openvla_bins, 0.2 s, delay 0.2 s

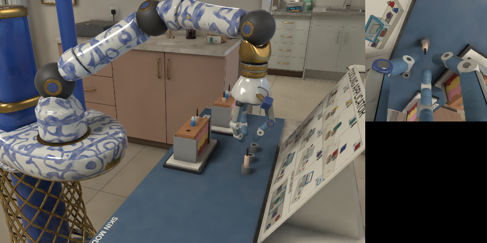R 157 31 799, 0 91 41, -93 -15 33, 22, tips 0 -19 146, 16 9 146, -16 10 147. Base. Camera 473, 0 -91 -41

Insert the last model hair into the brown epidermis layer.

128 129 128 128 128 128 39 128 128 128 128 128 128 128 128 128 128 128 128
